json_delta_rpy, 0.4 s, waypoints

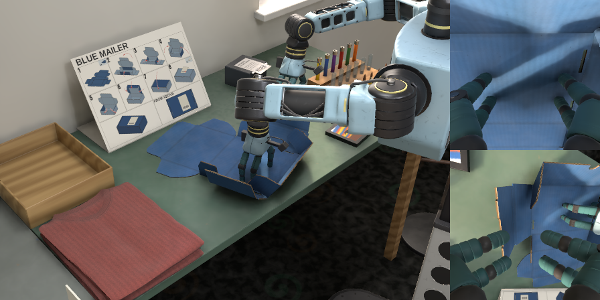R 454 -171 949, 0 21 -98, -3 98 21, 34, tips 19 -25 110, 19 25 109, -19 25 110, -19 -25 109. L 449 34 816, 0 0 -100, -1 100 0, 87, tips 19 52 131, 19 -52 132, -19 -50 131, -19 51 131. Base. Camera -128 1197 1807, 41 -70 -58, -86 -51 0

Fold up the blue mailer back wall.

{"right": {"position": {"x": 12.0, "y": 2.6, "z": -2.2}, "rotation": {"roll": -0.2, "pitch": 0.3, "yaw": 0.0}, "grip": 0.29, "thumb": {"thumb_x": 0.0, "thumb_y": 0.2, "thumb_z": -0.3}, "index": {"index_x": 0.0, "index_y": -2.0, "index_z": -1.0}, "middle": {"middle_x": 0.0, "middle_y": -2.0, "middle_z": -1.0}, "ring": {"ring_x": 0.0, "ring_y": 2.0, "ring_z": -1.0}}, "left": {"position": {"x": -1.0, "y": 2.8, "z": -12.7}, "rotation": {"roll": 0.0, "pitch": 0.2, "yaw": 0.2}, "grip": 0.64, "thumb": {"thumb_x": 0.0, "thumb_y": -8.0, "thumb_z": 1.0}, "index": {"index_x": 0.0, "index_y": 11.6, "index_z": 0.9}, "middle": {"middle_x": 0.0, "middle_y": 11.4, "middle_z": 1.0}, "ring": {"ring_x": 0.0, "ring_y": -12.3, "ring_z": 1.0}}}
